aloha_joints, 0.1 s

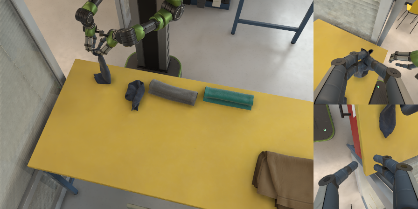R joints 13 -31 120 -3 -104 -13, 290 -262 894, 43 0 -90, 90 0 43, 33, tips 0 -26 145, 12 25 147, -12 25 146. L joints -27 1 108 61 -97 47, 421 -137 1065, 30 -70 -65, -92 -40 0, 0, tips 0 6 145, 12 -7 147, -12 -6 147. Torso joints 769. Base. Camera 1323 444 2328, -45 -14 -88, -24 97 -3
[-0.475, 0.014, 1.885, 1.060, -1.691, 0.816, 0.00, 0.000, 0.006, 0.145, 0.012, -0.007, 0.147, -0.012, -0.006, 0.147, 0.221, -0.536, 2.092, -0.059, -1.807, -0.228, 0.26, 0.000, -0.026, 0.145, 0.012, 0.025, 0.147, -0.012, 0.025, 0.146, 0.769, 0.000, 0.000, 0.000]

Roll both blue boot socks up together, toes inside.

[-0.470, -0.055, 1.920, 1.035, -1.628, 0.826, 0.00, 0.000, -0.011, 0.137, 0.012, 0.007, 0.141, -0.012, 0.007, 0.141, 0.221, -0.536, 2.092, -0.059, -1.807, -0.228, 0.27, 0.000, -0.026, 0.145, 0.012, 0.025, 0.146, -0.012, 0.025, 0.146, 0.768, 0.000, 0.000, 0.000]
